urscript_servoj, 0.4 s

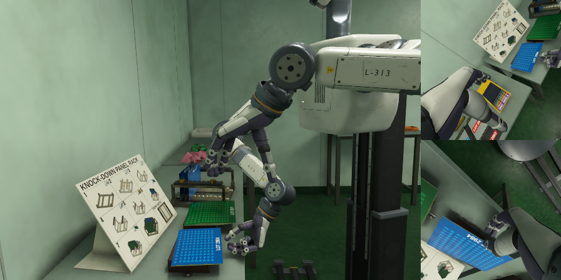R joints 53 5 -117 93 18 -88 -53, 415 -9 867, 92 -24 -31, -30 8 -95, 11, tips 15 33 124, 24 60 125, 6 60 125, -10 40 66, -21 39 59. L joints 55 77 -51 116 96 -61 -17, 476 294 1174, 0 0 -100, -64 77 0, 96, tips 15 12 123, 21 -106 124, 4 -106 125, -13 -107 122, -28 -104 102. Torso joints 873. Base. Camera 678 834 1336, -24 -96 -16, -97 25 -5
servoj([0.9238, 0.0951, -2.0476, 1.6286, 0.3114, -1.5295, -0.9222]) # right
rq_move(224) # right
set_thumb([0.015, 0.033, 0.124]) # right
set_index([0.024, 0.060, 0.125]) # right
set_middle([0.006, 0.060, 0.125]) # right
set_ring([-0.010, 0.040, 0.066]) # right
set_little([-0.021, 0.039, 0.059]) # right
servoj([0.9572, 1.3504, -0.8941, 2.0186, 1.6674, -1.0650, -0.2920]) # left
rq_move(0) # left
set_thumb([0.015, 0.012, 0.123]) # left
set_index([0.021, -0.106, 0.124]) # left
set_middle([0.004, -0.106, 0.125]) # left
set_ring([-0.013, -0.107, 0.122]) # left
set_little([-0.028, -0.104, 0.102]) # left
set_torso([0.873])
set_base([0.000, 0.000, 0.0000])

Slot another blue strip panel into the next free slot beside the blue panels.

servoj([0.9421, 0.1115, -2.0365, 1.6020, 0.3255, -1.4854, -0.9487]) # right
rq_move(208) # right
set_thumb([0.015, 0.030, 0.124]) # right
set_index([0.024, 0.063, 0.125]) # right
set_middle([0.006, 0.064, 0.125]) # right
set_base([0.000, 0.000, 0.0001])
